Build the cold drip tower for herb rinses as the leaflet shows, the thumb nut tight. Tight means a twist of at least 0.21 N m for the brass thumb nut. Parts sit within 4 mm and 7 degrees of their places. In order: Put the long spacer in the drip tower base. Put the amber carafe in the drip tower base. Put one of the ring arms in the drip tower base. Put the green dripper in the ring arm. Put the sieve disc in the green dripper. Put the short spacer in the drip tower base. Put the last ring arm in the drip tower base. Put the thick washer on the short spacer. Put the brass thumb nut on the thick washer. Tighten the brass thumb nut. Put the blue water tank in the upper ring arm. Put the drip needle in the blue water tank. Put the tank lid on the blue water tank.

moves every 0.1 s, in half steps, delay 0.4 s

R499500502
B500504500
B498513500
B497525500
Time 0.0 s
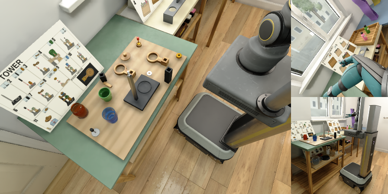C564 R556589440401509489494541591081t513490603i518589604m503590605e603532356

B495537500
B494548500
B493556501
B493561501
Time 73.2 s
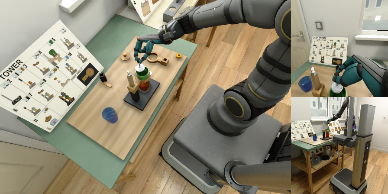C564 R486620349455571446423500564002t513529604i513550605m505538553e562543306

hold
R500506500
R501516498
R501532498
R501546498
R500554500
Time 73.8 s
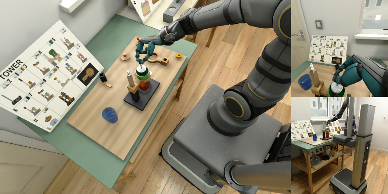C564 R487621349455571446423500564002t513529604i513550605m505538553e562543307

R500558500
R500552500
R499542502
R499528502
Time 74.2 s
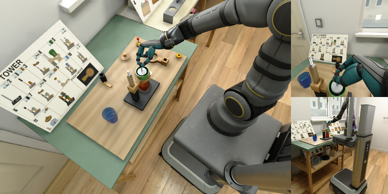C564 R487628349455571445423500564002t513529604i513550605m505538553e560544311

R499516502
hold
hold
R502502501
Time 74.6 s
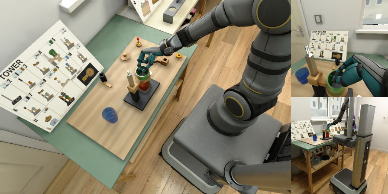C564 R487636349455571445423500564002t513529604i513550605m505538553e557546317

Rt503513496
hold
hold
hold
R499498502
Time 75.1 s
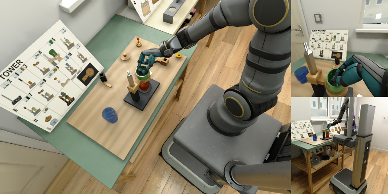C564 R487637349455571446423500564002t513529604i513550605m505538553e557546317

Rt501507498i501493498
R499500502499500502500t499500500i500499500
Rt500499500i500501500
Rt500498500i500502500
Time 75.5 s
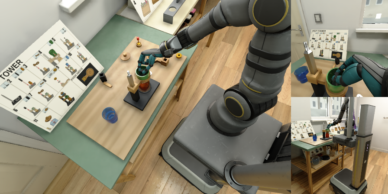C564 R487637349455571446423500564002t514529604i513550605m505538553e557546317

R500492500t500498500i500502500
R500482500t500498500i500503500
R500474500t500495500i500505500m500499503
R500472500501500498500i500504500m500498504
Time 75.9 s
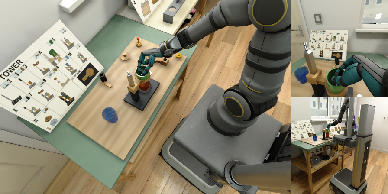C564 R487637349455570445423500564005t514527605i513552605m505538553e556546318

R499478502m500499507
R499486502t499498500m500499506
Rm500500505
Rm500501503
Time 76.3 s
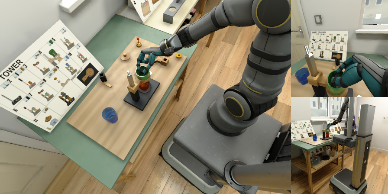C564 R487634349455570445423500564011t513523605i513556605m505537555e558545315

Rm500500502
Rm500501501
Rm500500501
hold
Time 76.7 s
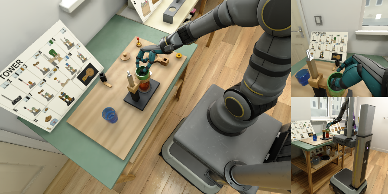C564 R487632349455571446423500564013t513521605i513557605m506536562e559545313

hold
R500502500
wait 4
Rt500497500i500505501m500500503
Rt500487501i500515501m499504518
Rt500476500i500525500m497523536
Rt500473499i504524499m498544539
Rt500478497i505517498m499545525
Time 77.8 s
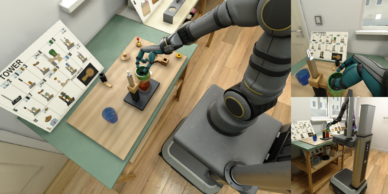C564 R487632349455571446423500564013t513521605i513557605m506536563e559545314

Ri504510498m501531510
Rm501518501
Rm500509500
hold
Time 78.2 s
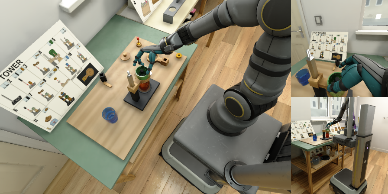C564 R487632349455571446423500564063t513497605i515583606m503563602e559545314

R497498501t500507502i500497501m500500499
R483490502503504499500t500513502i500492501m500493500
R463480504504512498500t500517502i500488501m500489500
R433470507507520495500t500513500i500490500m500489500
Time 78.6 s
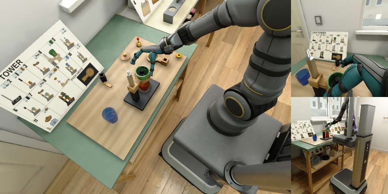C564 R487632349455571446423500564081t513489603i517589604m504588606e559545314

R409464514509524492500t500509500m500489500
R386462521509524492500t500502500i501494499m500490500
R372464532507524492500t500502500i501498500m500495500
R366476540506524494500i500496500m500496500
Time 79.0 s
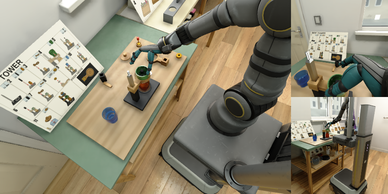C564 R483630349454572448425500567065t513502605i517578607m504581606e559544311

R367494545506524494500i500501500m500500499e426528540
R382530545507528492500t500505500i500497500m500498500
R401566542508532491500t500501500m500499500
R432592534508530491500t500503500m500498500e442554575
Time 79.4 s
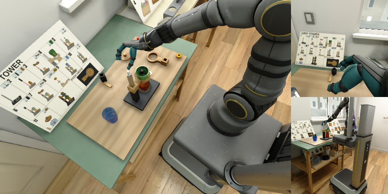C564 R464625353451577458435500576052t513507605i518572606m504571606e553546314

R459594527507528492500t500499500m500499500e473558598
R475584523505526496500m500500499e488556592
R481584521505526496500m500501500e476560569
R480594518504524493500e459564550
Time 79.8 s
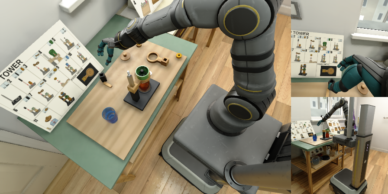C564 R444631361450581469448501585047t513510605i518570606m504570605e539553322

R480592514504520493500
R482576508502514497500
R487548502501508498500
hold
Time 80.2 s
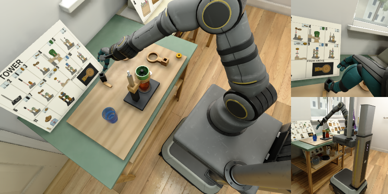C564 R440647365450584479461500592047t513510605i518570606m504569605e535563336

hold
hold
R492514498
R484526495
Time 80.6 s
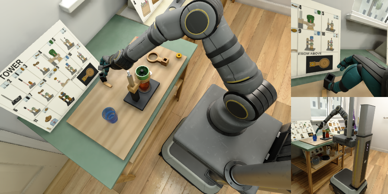C564 R436659366450585484469500595047t513510605i518570606m504570605e529571339

R478536494
R480534495
R487524495
hold
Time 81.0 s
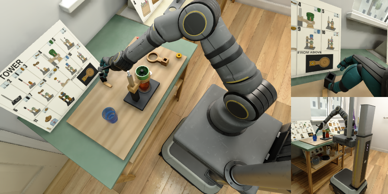C564 R436661366450585484469500595047t513510605i518570606m504570605e528572339

hold
hold
Rt500502500i500498500m500497500
Rt500507500i500492500m500492500
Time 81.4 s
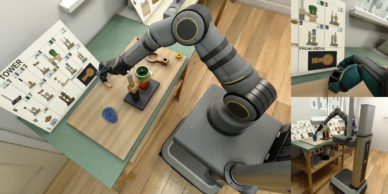C564 R433666365450585484469500595047t513510605i518570606m504570605e525577340

Rt500512500i500489500m500488500
Rt500511500i500488500m500488500
Rt500511500i500487500m500488500
Rt500505500i500493500m500495500
Rt500501499i500497499m500500499
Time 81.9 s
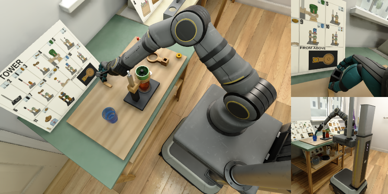C564 R432666365450585484469500595036t513515605i518563606m504563605e525577340

Rt501510497i499495498m500499499
Rt502518494i499490496m500496498
Rt502522493i499487496m500493498
R502496501i499486495
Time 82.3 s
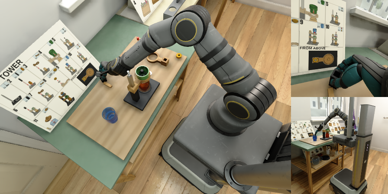C564 R432666365450585484469500595023t513520605i518555606m504556606e525577340

R503476499i500485495m500492497
R509450496500494500500
R528420484500482500500
R549398471500470500500
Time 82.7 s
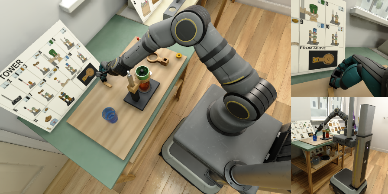C564 R432666365450585484469500595021t513522604i517556606m503556605e525577340

R567384460500462500500
R577380455500458500500
R585380453499458497500e577404395
R588378452499460497500e573416378
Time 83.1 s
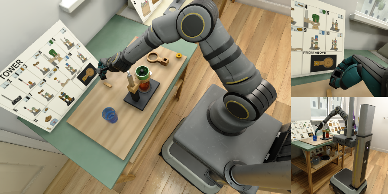C564 R436655362452585480461499592021t513522604i519555605m503556605e531567337

R588376452498462499500e579434380
R591376451497464501500
R590380448498464499500
R589384443498464499500
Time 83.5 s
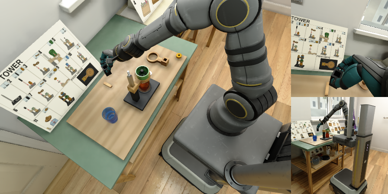C564 R450634354458586470440499580021t513522604i519555605m503556605e545550322

R581394436499464497500
R572410431499468497500
R556442440498474499500
R538474455497482498500
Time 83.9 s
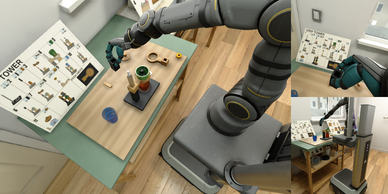C564 R465613345464585462425499566021t512522604i519555605m503556605e560543305

R519494476
hold
R501500498
hold
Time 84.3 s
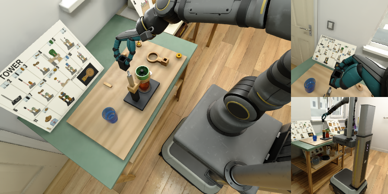C564 R475602334471585457416499554021t512522604i519555605m503556605e570543294

hold
R499510502501500498500
R499522502501502498500
R499536502
R502542501
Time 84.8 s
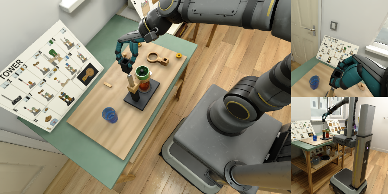C564 R476602333473585455415500552021t512522604i519555605m503556605e571543293

R501546503500502500500
R501548503
R499556502
R500564500
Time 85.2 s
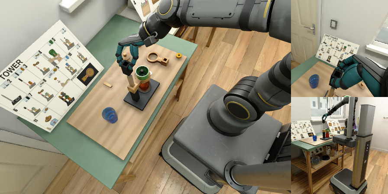C564 R476607333473586456415500553021t512522604i519555605m503556605e570543294

R500572500
R502574501
R501564503
R501546503t503521493i498486495
